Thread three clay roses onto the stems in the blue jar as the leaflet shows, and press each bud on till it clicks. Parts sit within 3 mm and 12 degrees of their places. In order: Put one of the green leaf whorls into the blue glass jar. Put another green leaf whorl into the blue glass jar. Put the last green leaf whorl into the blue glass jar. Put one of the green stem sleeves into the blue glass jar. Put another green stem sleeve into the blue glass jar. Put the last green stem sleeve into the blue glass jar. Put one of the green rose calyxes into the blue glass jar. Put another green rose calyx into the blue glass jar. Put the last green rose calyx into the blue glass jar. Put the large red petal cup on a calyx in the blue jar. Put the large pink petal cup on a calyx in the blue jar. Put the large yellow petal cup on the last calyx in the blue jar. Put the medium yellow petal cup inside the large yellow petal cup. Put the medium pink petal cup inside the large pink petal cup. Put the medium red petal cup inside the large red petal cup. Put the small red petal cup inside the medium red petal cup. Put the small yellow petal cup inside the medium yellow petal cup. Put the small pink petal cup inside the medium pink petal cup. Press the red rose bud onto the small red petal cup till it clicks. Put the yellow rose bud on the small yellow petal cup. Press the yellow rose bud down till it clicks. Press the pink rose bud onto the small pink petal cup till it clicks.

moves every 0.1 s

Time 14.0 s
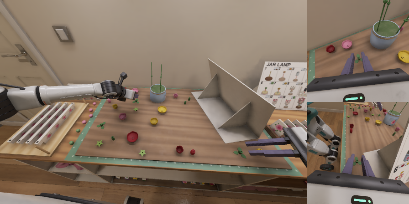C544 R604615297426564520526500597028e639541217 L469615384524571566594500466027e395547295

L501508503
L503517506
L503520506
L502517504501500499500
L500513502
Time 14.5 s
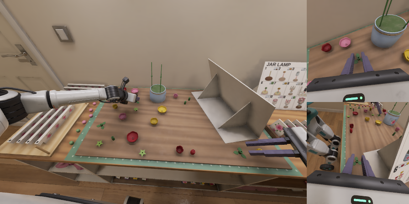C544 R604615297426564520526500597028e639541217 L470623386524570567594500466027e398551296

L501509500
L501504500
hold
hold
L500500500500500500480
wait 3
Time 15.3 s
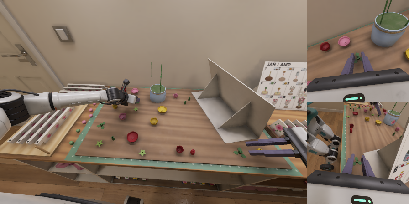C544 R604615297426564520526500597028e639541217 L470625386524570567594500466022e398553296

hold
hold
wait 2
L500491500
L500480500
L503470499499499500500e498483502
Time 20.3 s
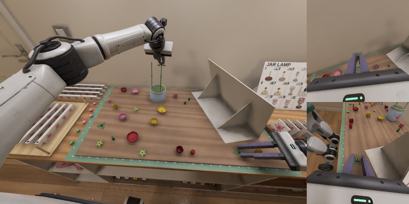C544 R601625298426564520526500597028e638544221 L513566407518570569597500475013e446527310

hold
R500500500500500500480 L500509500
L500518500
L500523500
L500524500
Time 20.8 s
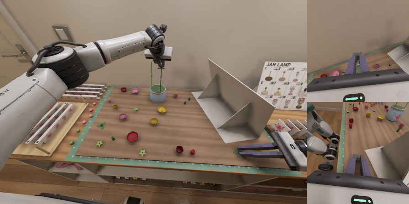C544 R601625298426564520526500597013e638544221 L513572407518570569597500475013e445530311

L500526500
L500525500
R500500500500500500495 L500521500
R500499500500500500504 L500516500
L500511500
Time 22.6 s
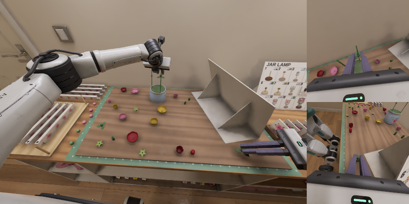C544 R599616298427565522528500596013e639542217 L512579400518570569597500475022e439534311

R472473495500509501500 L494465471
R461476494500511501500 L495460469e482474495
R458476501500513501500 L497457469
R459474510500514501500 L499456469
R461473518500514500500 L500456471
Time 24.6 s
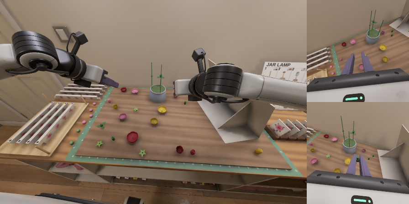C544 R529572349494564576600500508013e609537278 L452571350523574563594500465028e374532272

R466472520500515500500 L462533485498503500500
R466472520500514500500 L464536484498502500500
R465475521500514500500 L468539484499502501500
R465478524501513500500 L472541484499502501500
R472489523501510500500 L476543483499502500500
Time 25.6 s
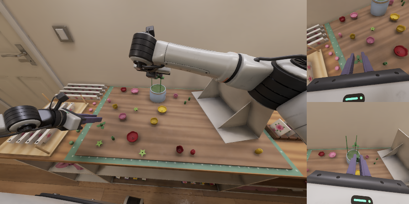C544 R508565368519564574597500475013e565529294 L427613333527576558591500458028e364537238

R500502501500500500500 L495512495e500501498
R500500500 Le500500500
hold
L500500500
hold
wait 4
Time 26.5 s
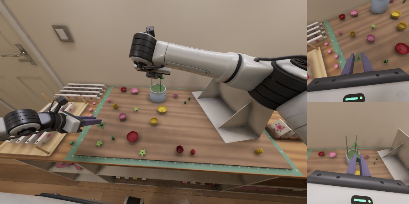C544 R508565368519564574597500475013e566530294 L426615332527577558591500458028e364538237

R502499507
R504499514
R505499520
R505498525
R506498526
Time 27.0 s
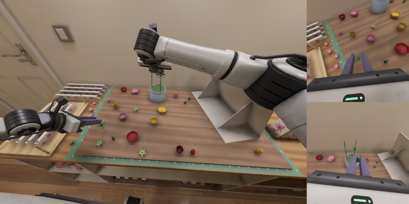C544 R510564378520565574597500474013e564530294 L426614332527577558591500458028e364538237

R505499524
R504502518
R502504511
R501504505
R500503502
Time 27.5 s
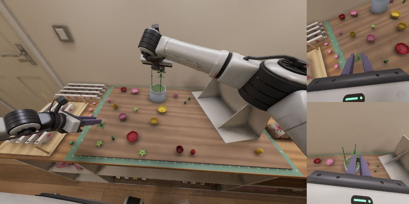C544 R512566385519564574597500475013e561531294 L426614332527577558591500458028e364538237

R500502500
hold
hold
hold
R501501500 L501509504
R501502501 L503517507
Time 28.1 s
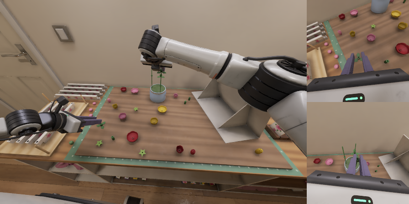C544 R512566385519564574597500475013e561531294 L426616333527577558591500458028e364538239

R500504501 L503519505
R500504500 L501518503
R500504499 L501514502
R500504500 L500510500
hold
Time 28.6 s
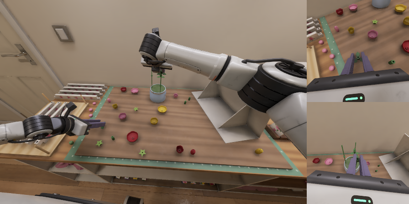C544 R512568385519564574597500475013e562532294 L427625335527577558591500458028e365539244

hold
L500500500
hold
R500502500 L500500500500500500480
R500509500
R501517500
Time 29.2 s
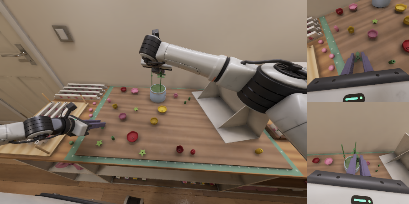C544 R512570385519564574597500475013e562533294 L427625335527577558591500458028e365539244

R500522500
R500524500
R500526500
R500526500
R501522500 L500500500500500500504
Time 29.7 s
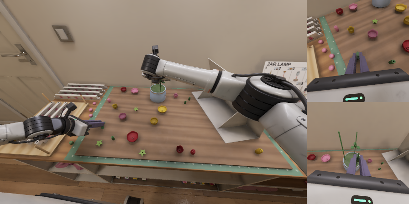C544 R512584385519564574597500475013e562540295 L427625335527577558591500458012e365539244

R500516500
R500510500
R500505500500500500510
R500502500
R500501500
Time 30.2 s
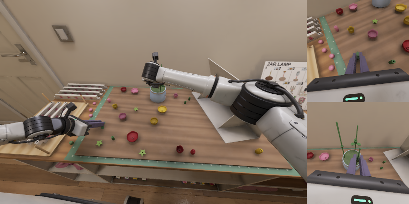C544 R512589385519564574597500475013e562543294 L427625335527577558591500458012e365539244

hold
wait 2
R500500500
hold
hold
R498494493 L500491500
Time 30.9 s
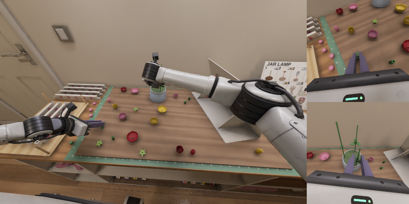C544 R512589385519564574597500475023e562543294 L427625334527577558591500458012e365539244

R496489486500500500505 L501482501
R491487478500496500500 L504472503500499500500
R485489472500491500500 L508466507
R479496468500487500500 L516464514500498500500
R475504467500484500500e517499498 L524464520500497500500
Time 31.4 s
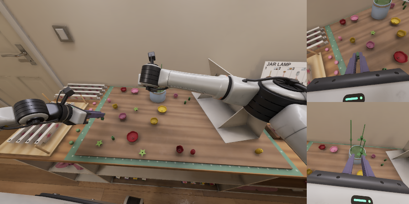C544 R504584370507564577600500491028e569541294 L432607340526577559592500460012e365539244

R475509469499482500500 L528465524500496500500
R475510471499482500500 L529466525500496500500
R476510473500482500500e508504499 L530468526500496500500e515494544
R477510475500482500500 L530469527500496500500e519489544
R479510476499482500500 L530468527501495500500
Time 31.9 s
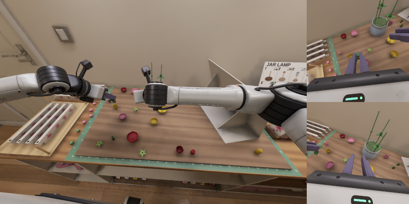C544 R491590355481564574597500525028e577542293 L449589354521577560595500468012e372537267

R479510477499482500500 L531469526501495500500
R479510477500481500500 L531468526501496500500
R479510477500481500500 L530469526500496500500
R479509477500482500500 L530469527500495500500
R479509477499482500500 L530468527501495500500
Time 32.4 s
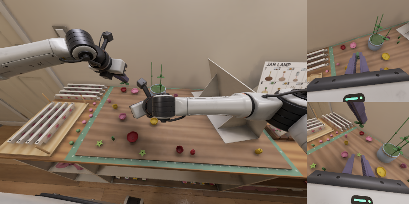C544 R479595341457564563582499557028e583545291 L466572369515577562597500477012e388530289

R479509476499482500500e505500498 L531469526501495500500e537480526
R479510476500482501500e503499499 L531468526501495500500
R479510475500482501500 L530468526501496500500
R479510475500482500500 L530469526501496500500
R477511474500482500500 L531469526501496500500
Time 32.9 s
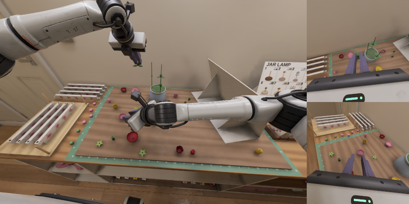C544 R467601328438564545558499582028e584546291 L483554384509577563599500485012e411519302

R476512473499482500500 L531470527501496500500
R475514472499482500500e488495504 L532475529501496500500
R474515472500483500500e483494505 L532483528501497500500
R475517476500485500500e480498505 L522504519502498500500
R478519483500488500500 L510523510502498500500
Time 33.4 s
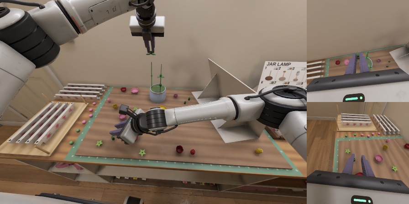C544 R453609313427564523529500596028e575544293 L497548396505577564600500491012e437514307

R484518492500493500500 L502526505
R491514499 L500519502
R497508501 L500512500
L500506500
hold
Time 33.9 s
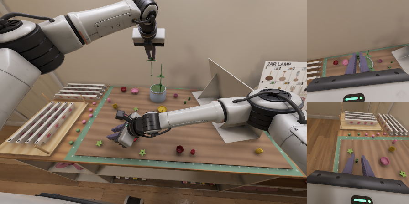C544 R450614312426564520525500597028e571547293 L498555397505577564600500492012e436518308

hold
hold
R496507501 L500501499
R493514501
R494517501 L499502499
R496516501 L499503500
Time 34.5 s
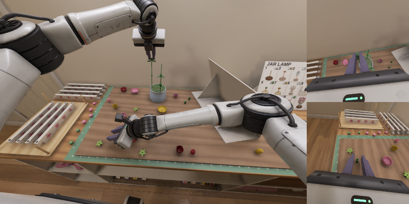C544 R448619312426564520526500597028e569551293 L498556397505577564600500492012e436518308

R498512500e496505499 L500504500
R500508500e498503499 L500504500
L500504500
L500504500
hold
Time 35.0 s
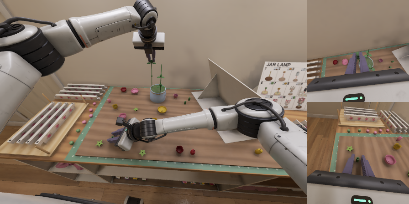C544 R447623313426564520526500597028e567554293 L498559397505577564600500492012e435520309

R500500500
hold
hold
R500500500500500500480 L500509500
L500518500
L500523500
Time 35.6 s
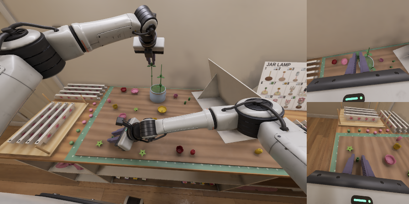C544 R447623313426564520526500597028e567554293 L498564397505577564600500492012e435522309

L500524500
L500525500
L499526500
L500522500
R500500500500500500496 L500516500
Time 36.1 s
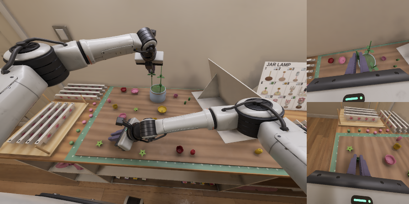C544 R447623313426564520526500597011e567554293 L498577397505577564600500492012e433528310

L500509499
L500506499500500500510
hold
L500501500
hold
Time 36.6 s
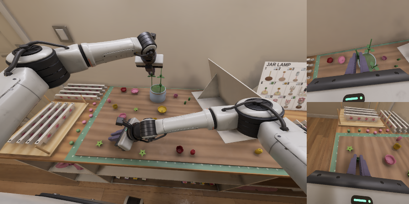C544 R447623313426564520526500597011e567554293 L498579397505576564600500492018e433529310

hold
hold
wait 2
L500494495
L498487489
L494480483500501499500
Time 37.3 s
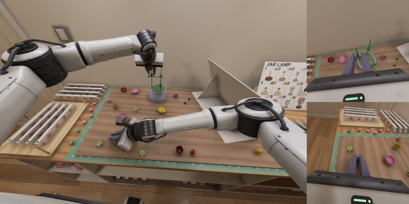C544 R447623313426564520526500597011e567554293 L497576394505576564600500492022e431528310

L488478479500502499500
L479477477500503500500
L470479475501505500500
L464481475501506500500e453492482
L462482476501506500500e453493478
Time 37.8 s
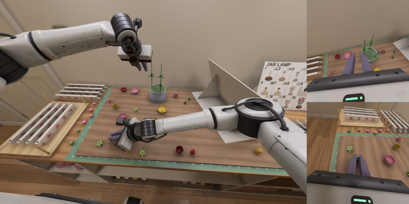C544 R447623313426564520526500597011e567554293 L485564381511575565599500484022e411523303

L462483477501506500500
L461484477501507500500
L460485477501507500500
L460484478501506499500
L461484478500506499500
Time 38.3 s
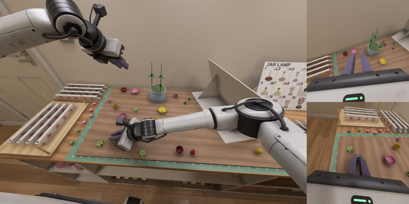C544 R447624313426564520526500597011e567554293 L463555368519572566596500472022e387524287

L461484478500507500500
L461485478501506500500
L462486478501505500500
L467487481501504500500
L473489485500503500500
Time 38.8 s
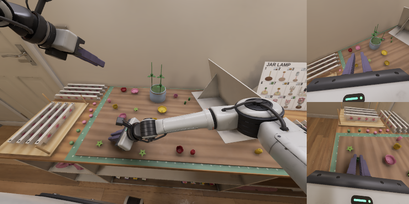C544 R447624313426564520526500597011e567554293 L443547356527570566593500462022e372529267

L480492489
L486495493
L493498496
hold
hold
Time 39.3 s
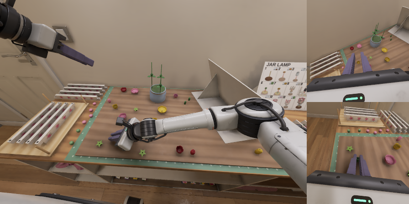C544 R447623313426564520526500597011e567554293 L436544352528571565592500461022e369530261

R500492500
R500482501
R503473504500502500500
R506467510500504500500e508479502
R511465520500507500500e508473502
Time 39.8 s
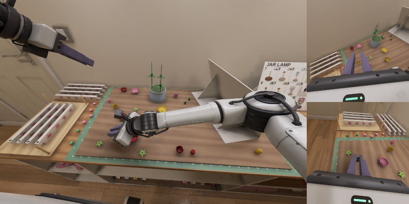C544 R449612315427564522529500596011e570547294 L436544352528571565592500461022e370530262

R516466529499509500500e513475500
R520468534499510500500e514478499
R522470536500512500500e512479498
R522472537501513500500
R522471538501513500500
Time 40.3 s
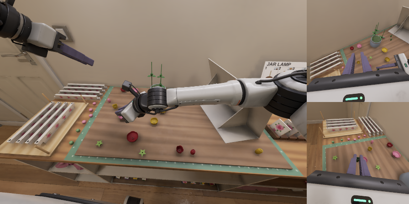C544 R459594333433564537548500588011e576535293 L436544352527571565592500461022e370530262

R522472538500513500500
R522473538500514500500 L501501500500500500505
R523473538500515500500e502485498 L508504501
R523473537500515500500e499482498 L516509502
R523473537500514500500 L526515502500501500500
